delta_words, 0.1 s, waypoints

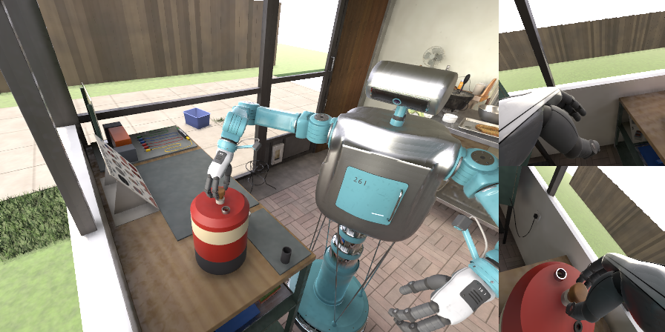R -71 508 624, 1 100 1, -52 1 -85, 37, tips 15 20 124, 21 72 126, 3 71 125. L 323 474 257, -42 84 36, 66 0 75, 50, tips 15 -14 124, 21 -79 125, 4 -79 126. Base. Camera 832, 3 55 84, 100 -5 0

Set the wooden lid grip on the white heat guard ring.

R left 1 up 2 near 1 tipnear 1 ccw 25 open 4t500498500i500502500m500503500 L right 0 tipaway 0 close 1t500500500i500500500m500500500 B500500500
